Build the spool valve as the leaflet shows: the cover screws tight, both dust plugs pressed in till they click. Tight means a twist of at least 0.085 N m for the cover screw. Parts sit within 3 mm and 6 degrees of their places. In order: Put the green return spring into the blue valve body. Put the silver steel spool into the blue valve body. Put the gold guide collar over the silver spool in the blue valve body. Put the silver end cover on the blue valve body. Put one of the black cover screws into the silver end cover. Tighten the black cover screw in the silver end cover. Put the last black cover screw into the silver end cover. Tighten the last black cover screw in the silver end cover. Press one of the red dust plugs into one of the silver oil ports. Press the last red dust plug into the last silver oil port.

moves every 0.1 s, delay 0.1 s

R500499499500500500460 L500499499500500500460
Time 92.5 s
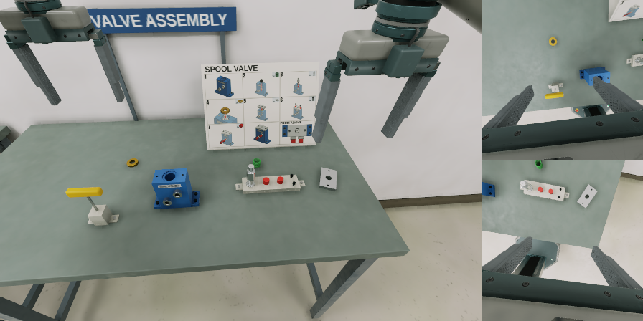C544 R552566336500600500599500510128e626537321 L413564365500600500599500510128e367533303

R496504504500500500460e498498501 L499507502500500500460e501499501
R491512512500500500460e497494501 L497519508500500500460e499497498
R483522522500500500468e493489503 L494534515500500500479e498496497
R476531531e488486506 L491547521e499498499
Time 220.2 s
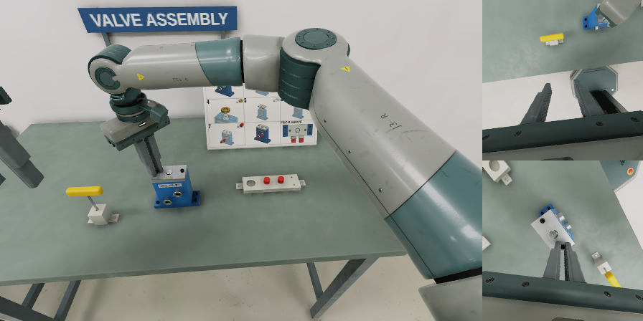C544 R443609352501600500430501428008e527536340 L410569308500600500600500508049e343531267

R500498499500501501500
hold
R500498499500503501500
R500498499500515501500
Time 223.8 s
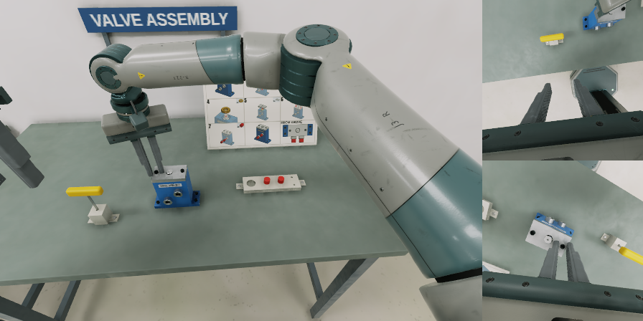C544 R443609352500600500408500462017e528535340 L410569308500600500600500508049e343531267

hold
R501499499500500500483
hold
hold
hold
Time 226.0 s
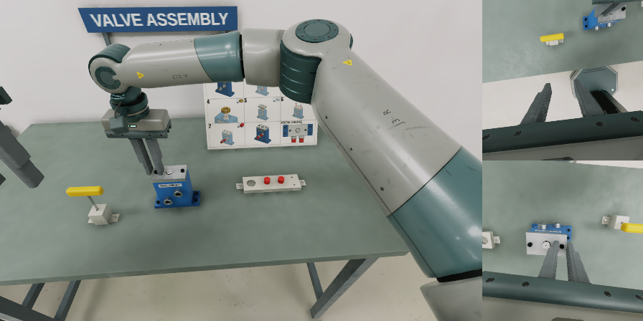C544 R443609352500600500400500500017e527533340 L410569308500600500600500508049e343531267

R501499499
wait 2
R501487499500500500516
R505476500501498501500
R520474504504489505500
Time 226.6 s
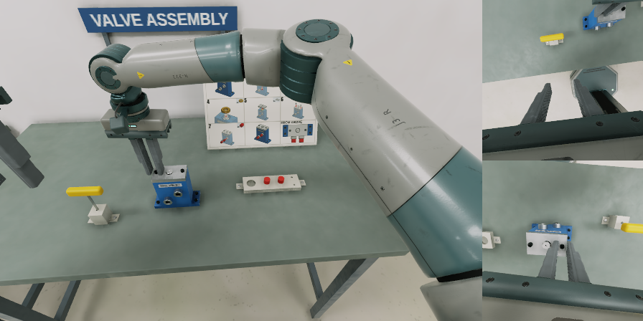C544 R443607352500600500400500500033e528531339 L410569308500600500600500508049e343531267

R539483509508478509500
R556496514512469513500
R564506515514464515500
R567513515514461516500
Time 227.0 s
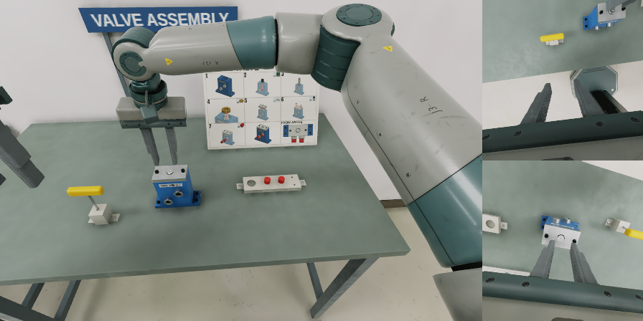C544 R456602356487599509404490474033e555530344 L411569308500600500600500508049e343531268

R566514514515461516500e610532496
R565514513515461516500e609537486
R565513511515461516500
R562512510514463514500
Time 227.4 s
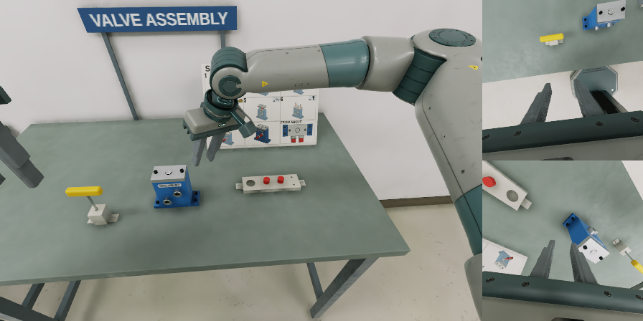C544 R478607361462591515430483431033e593542340 L410569308500600500600500508049e343531267

R559512510513466514500
R554511509512468513500
R552511508512469513500
R551511507512469512500e546550465
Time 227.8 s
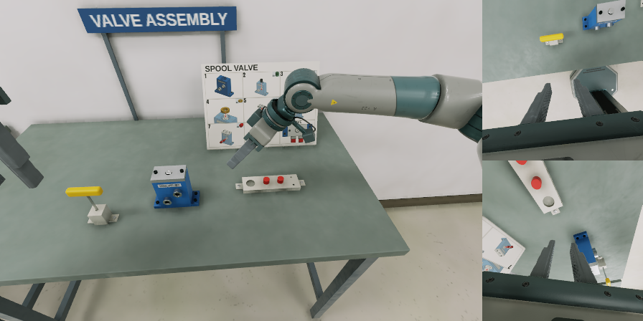C544 R498611365443582508467487407033e619556328 L410569308500600500600500508049e342532267

R550519507511471512500e535557467
R547528505510473511500e525554471
R534532503508481508500e514538480
R518530501505489504500e505524490
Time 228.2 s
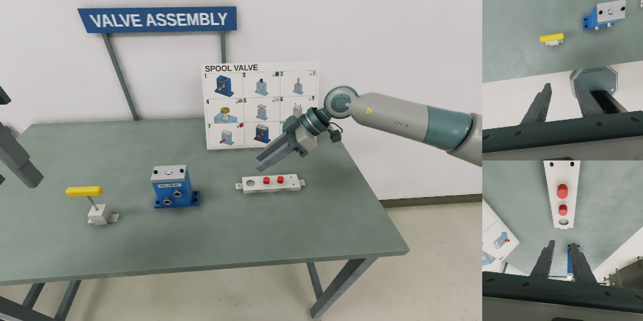C544 R515619368431572497501497400033e630573317 L410569308500600500600500508049e342532267

R505520499e500512497
hold
hold
R500499499500500500500
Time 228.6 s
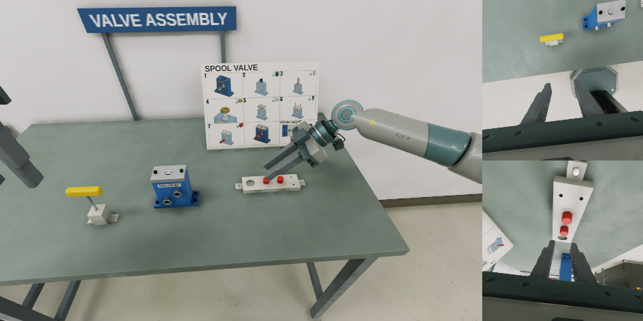C544 R518625368429571495508500400033e630576316 L410569308500600500600500508049e342532267

hold
hold
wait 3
R499499499
hold
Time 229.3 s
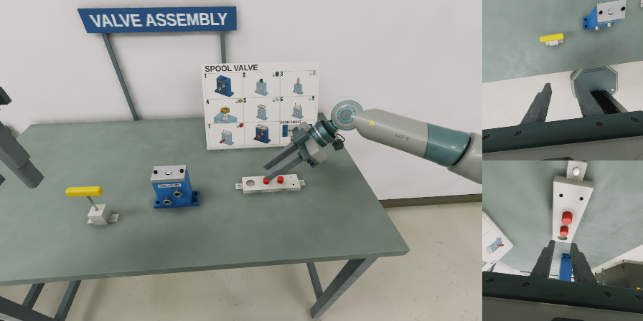C544 R518625368429571494508500400033e630576316 L410569308500600500600500508049e342532267

hold
hold
R501506500
R501513500
R501517499
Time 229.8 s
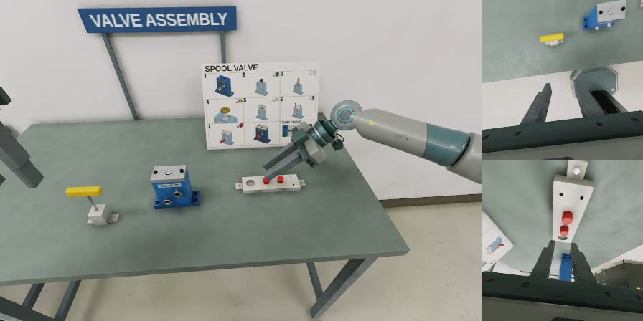C544 R517626368429571494508500400033e630577316 L410569308500600500600500508049e342532267

R500516499
R500514499
R500512499
R501509499
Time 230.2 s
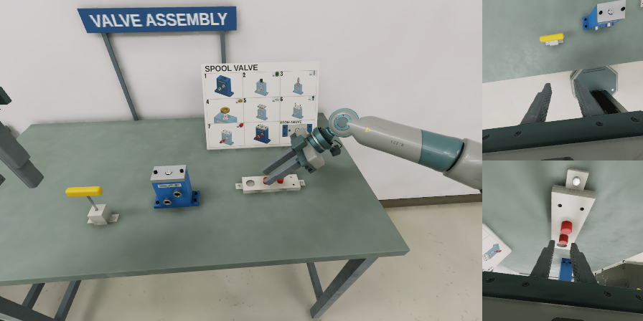C544 R517632368429571494508500400033e629580316 L410569308500600500600500508049e342532267

hold
hold
hold
R500499499500500500479
hold
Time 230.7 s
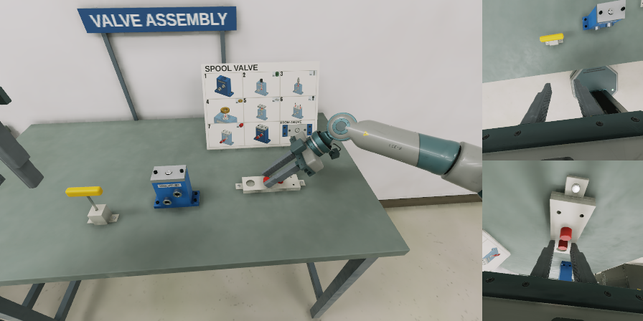C544 R517634368429571494508500400033e629581316 L410569308500600500600500508049e342532267

hold
hold
R500496499
R500485499
R499473496502499499500
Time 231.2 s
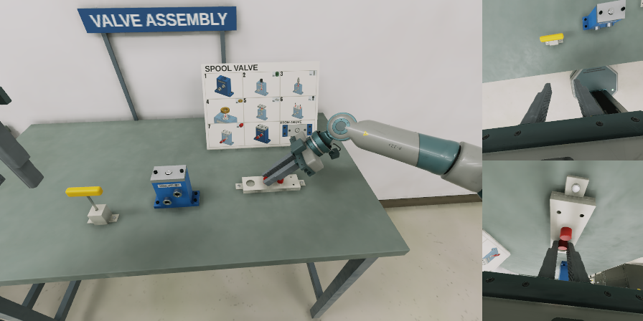C544 R517633368429571494508500400019e629580316 L410569308500600500600500508049e342532267

R491469482510493494500
R481474465518487488500
R471487449526481483500
R465499442530477480500
